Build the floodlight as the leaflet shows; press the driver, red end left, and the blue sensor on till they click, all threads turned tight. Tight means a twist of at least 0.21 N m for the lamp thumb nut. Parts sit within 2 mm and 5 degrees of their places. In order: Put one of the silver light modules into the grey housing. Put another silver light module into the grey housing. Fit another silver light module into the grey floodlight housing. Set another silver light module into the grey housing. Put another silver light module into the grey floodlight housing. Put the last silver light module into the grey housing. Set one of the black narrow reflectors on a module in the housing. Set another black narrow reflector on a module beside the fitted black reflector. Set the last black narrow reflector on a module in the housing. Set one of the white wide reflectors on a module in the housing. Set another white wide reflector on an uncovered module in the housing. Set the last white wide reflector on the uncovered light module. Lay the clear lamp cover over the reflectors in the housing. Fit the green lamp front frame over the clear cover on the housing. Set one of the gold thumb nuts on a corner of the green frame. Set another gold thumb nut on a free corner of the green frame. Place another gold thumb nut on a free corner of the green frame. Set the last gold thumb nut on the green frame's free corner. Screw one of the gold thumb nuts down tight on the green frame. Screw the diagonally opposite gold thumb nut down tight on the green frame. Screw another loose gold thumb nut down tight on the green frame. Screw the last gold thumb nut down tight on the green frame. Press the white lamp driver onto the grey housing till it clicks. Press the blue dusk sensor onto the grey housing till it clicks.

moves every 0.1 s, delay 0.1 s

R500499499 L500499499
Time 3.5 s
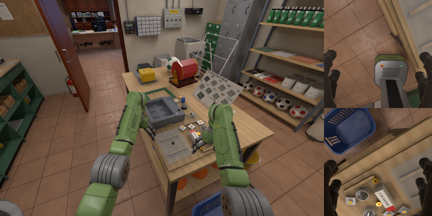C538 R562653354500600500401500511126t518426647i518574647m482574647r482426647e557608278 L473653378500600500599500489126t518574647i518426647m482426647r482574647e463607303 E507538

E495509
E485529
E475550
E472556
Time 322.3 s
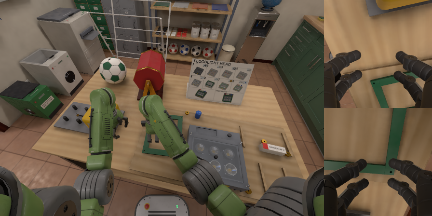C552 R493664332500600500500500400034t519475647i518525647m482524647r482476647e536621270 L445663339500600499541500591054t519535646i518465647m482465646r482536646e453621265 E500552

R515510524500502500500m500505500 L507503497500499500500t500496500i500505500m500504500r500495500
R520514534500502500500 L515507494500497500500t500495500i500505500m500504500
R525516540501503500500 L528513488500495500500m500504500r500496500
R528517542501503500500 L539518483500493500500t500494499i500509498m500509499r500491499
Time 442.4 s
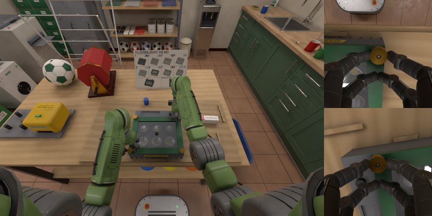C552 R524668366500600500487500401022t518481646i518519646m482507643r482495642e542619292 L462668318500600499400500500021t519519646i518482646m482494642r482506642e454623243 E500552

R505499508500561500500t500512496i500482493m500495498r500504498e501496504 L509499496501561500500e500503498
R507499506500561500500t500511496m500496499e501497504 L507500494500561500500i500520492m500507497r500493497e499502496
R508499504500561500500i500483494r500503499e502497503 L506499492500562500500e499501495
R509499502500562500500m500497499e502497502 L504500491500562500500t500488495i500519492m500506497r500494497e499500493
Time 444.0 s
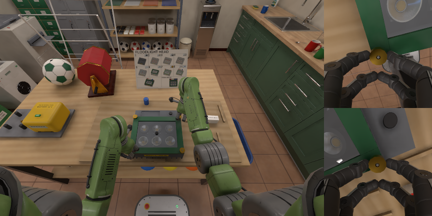C552 R533667364500600500541500591024t518480647i518519647m482508643r482494643e546621289 L461667309500600499596500471023t518520647i518480647m482493643r482507643e453622234 E500552

Rt500498500i500501500m500502500r500498500 Lt500501500i500498500m500498500r500502500
Rt500498500i500502500m500503500r500497500 Lt500502500i500498500m500498500r500502500
Rt500495500i500505500m500508501r500491501 Lt500505500i500495500m500492501r500508501
R500499498m500512502r500487502 L500499499t500505500i500496500m500487502r500513502
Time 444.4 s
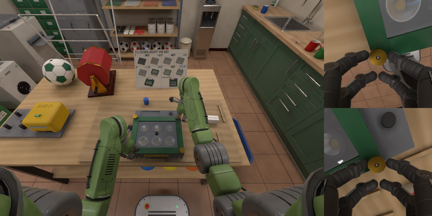C552 R533668363500600500541500591028t518477647i518521647m482511643r482491643e546621289 L461668309500600499596500471028t518522646i518477647m482491643r482509643e453622234 E500552

Rt500499500m500511503r500487503 Lt500502500i500498499m500487502r500513502
Rm500508502r500491502 Lm500491502r500509502
R500499500500496500500m500505501r500495501 L501500499500496500500m500495501
R501499503500475500500r500497501 L504499499500476500500m500497501r500503501
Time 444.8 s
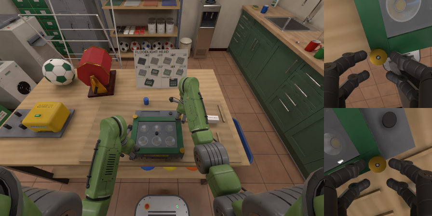C552 R533667363500600500541500591035t518474647i518525647m482523646r482478646e546621289 L461667309500600499596500472034t518525646i518475646m482477646r482523646e453622234 E500552

R502499507500453500500 L508498498500454500500i500500501
R501499509501441500500 L510499499500442500500
R499499508501439500500 L509500502500440500500
R496499507500438500500 L508500504500439500500
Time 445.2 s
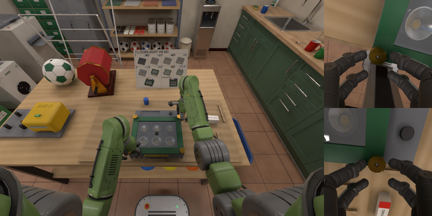C552 R533667366500600500475500597034t518474647i518525647m482525646r482475647e546618291 L464667309500600500593500536035t518525646i518475647m482476646r482525646e453625235 E500552

R494499507500439500500 L508499505500440500500e501507511
R493499506500439500500e498493504 L506499507500440500500e501500510
R492499504501439500500e498499503 L504500508500440500500e502497510
R491499501500439500500e498503502 L502500508500439500500e502497509
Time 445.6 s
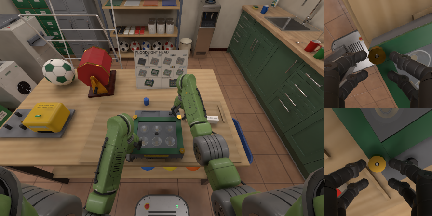C552 R531668369500600500409500542034t518474647i518525647m482525646r482475647e544615294 L467668312500600500532500595034t518525646i518475647m482476646r482525646e453629239 E500552

R491498499500439500500e497503503 L500499508500439500500e502497509
R491499497500439500500e498503502 L497499508500440500500e502497509
R491499496501438500500e498503500 L495499507500440500500e501498508
R492499493500439500500e498503499 L494499506500440500500e501498506
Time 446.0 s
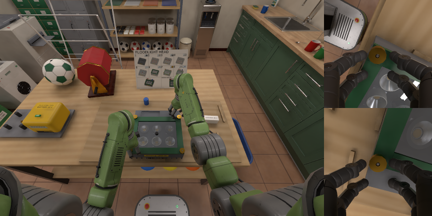C552 R527668369500600500406500466034t518474647i518525647m482525646r482475647e543615294 L466668315500600500457500590034t518525646i518475647m482476647r482525646e454627242 E500552

R493499491500438500500e498509496 L493500505500439500500e501497505
R495500490500438500500 L492500503500439500500e500501503
R498500490500439500500e499501496 L491499501500439500500e500502502
R500499490500439500500e500500498 L490499499500440501500e500501499
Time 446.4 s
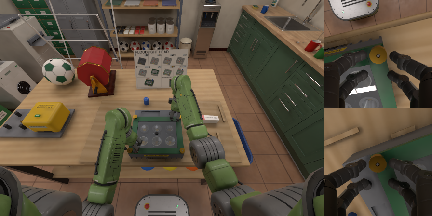C552 R524668366500600500478500403034t518475647i518525647m482525646r482475647e542618292 L463668318501600499401501514034t518525646i518475647m482476647r482525646e454627244 E500552

R502500489500439500500e500503497 L491500497500440501500e500500498
R504499490501439500500 L492499494500440500500e500502496
R506499490501439500500e502499493 L493499493500439500500e500502495
R508499492500438500500e502501496 L494499491500439500500e500501493
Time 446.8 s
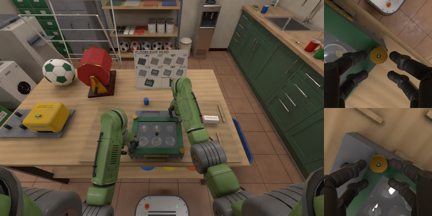C552 R525668362500600500561500421034t518475647i518525647m482525646r482475647e543619288 L459668316500600500425500433034t518525646i518475647m482476647r482525646e454628243 E500552

R509500494500438500500e502503499 L496500490500440500500e500502492
R509500496500439500500e502503499 L498500490500440500500e500503492
R510500498500439500500t501504500i500496500m500498501r500503500 L500500490500439500500t500498500i500504499m500503500r500498500e500502493
R510500501500438500500t501506500i500494500m500496501r500505500 L502500490500439500500t500496500i500506499m500505500r500496500e499505494
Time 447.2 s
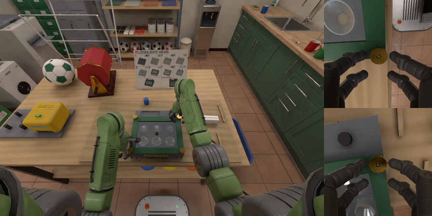C552 R529668361500600500600500498034t518475647i518525647m482525646r482475647e544619286 L457668313500600500504500400034t518525646i518475647m482476647r482525646e454628240 E500552

R509500502500442500500t500506500i500494500m500495500r500505500 L504500491500444500500t500496500i500506500r500496500
R505500501500463500500t500506500i500494500m500494500r500505500 L503501494500464500500t500496500i500504500m500505500r500496500
Rt500506498i500493498m500493498r500506498 Lt500501500i500501500m500505500r500496500
Rt500515493i500480491m500481492r500518492 L501500499499498500500t500501500i500499500r500496500
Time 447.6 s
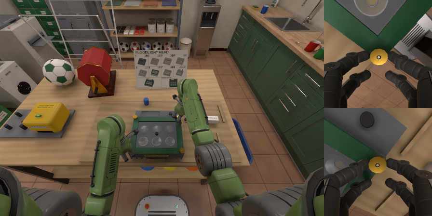C552 R532668362500600500580500560024t519480648i518520648m482519647r482481647e545616286 L459668310500600500563500423026t518521647i518480647m482481647r482520646e454632238 E500552

Rt500522489i500469484m500473486r500527486 Lt500494498i500509497m500507497r500493498
Rt500519491i500473487m500481491r500519491 Lt500481493i500526489m500522489r500478490
R500499499500504500500t500517493i500476489m500491496r500509496 L499499499500504500500t500472487i500539479m500534480r500466480
R497498497500524500500m500492497r500508497 L498499502500524500500t500472486i500539477r500471482
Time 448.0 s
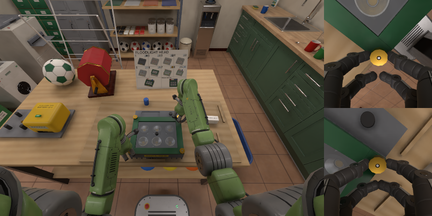C552 R532669361500600500580500560021t519481646i518518646m482505641r482495641e545616286 L459668310500600499564499423022t518520646i518482646m482491643r482510643e454631238 E500552

R493498496500547500500i500477490r500507497 L496499505501546500500t500473487i500537479m500522487r500478487
R491498497501559500500t500516493i500478490m500493496 L496499507501559500500t500476489i500534482m500519490r500480489
R490498498501562500500t500516494i500478491m500493497r500507497 L497499508501562500500t499477490i500532484m500517491r500482491
R490498501500562500500 L500499508500562500500t499478491i500530485m500516492r500484492
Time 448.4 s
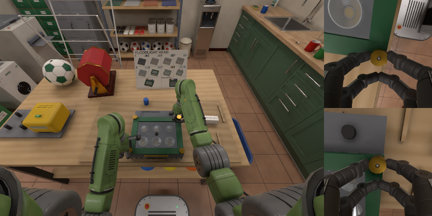C552 R529669360500600500600500497021t519481646i518518646m482506642r482494641e544619286 L458669313500600500503499400020t519519646i518483646m482496641r482506642e454629239 E500552

R491498503500562500500 L501499508501561500500t499479491i500529486m500514492r500485492e500486506
R492498505500562500500t500515494i500479491m500494497r500506497 L503499508501561500500t500480492i500528487m500513493r500486493
R493499506500561500500 L505499507501561500500t500481493i500526488m500512494r500487494
R495499508500561500500i500480492m500495498r500505498e498502506 L507499506501562500500t500482493i500526489m500511495r500488494e500498507
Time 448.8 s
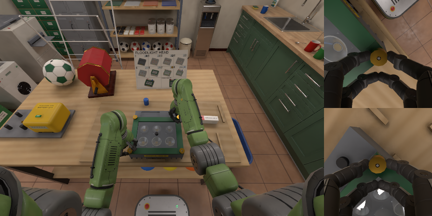C552 R525669362500600500560500420022t519481647i518518646m482506642r482494641e542623289 L459669316500600499426500433021t519519646i518483646m482496641r482506642e454624241 E500552

R497499509500561500500e499498505 L508499504501562500500t499482493i500525489e500502505
R499499509500561500500e499496505 L508499502501561500500t499483493i500524490m500510495r500490495e500501503
R501499509500562500500e499496504 L509499501501561500500t499484494i501523491m500509496e500500502
R503499509500562500500e500496504 L509499499501562500500i501522491m500508496r500491496e500500500
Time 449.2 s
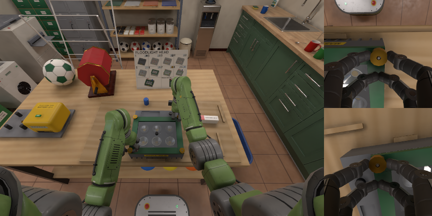C552 R525669366500600500477500403022t519481646i518518647m482506642r482494642e542622293 L463669317500600499401500514021t519519646i518482646m482496642r482507642e454623243 E500552

R505499508500561500500t500514495i500481492r500504498e500496504 L509499497501562500500i501522491e499500498
R507499506500561500500m500496498 L508499495500561499500t499485494i501522491m500507496r500492496e499500496
R508499505500562500500 L507499494500562499500t499486495m500507497
R509499502500561500500 L505499492500561500500i501521492r500493497
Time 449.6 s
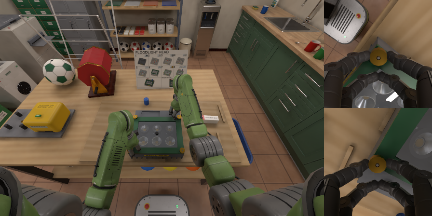C552 R527668370500600500410500457022t519481647i518518646m482506642r482494642e543620295 L466668315500600499448501585021t519519646i518482646m482495642r482507642e454622242 E500552

R510498500500561500500 L503499491501562500500
R510499498500562500500 L502500491501562499500i501521492m500506497
R510499496500562500500 L500500491500562499500t500487495i501520492r500494497
R509499494500561500500 L498500491500561500500t500488495i501520492
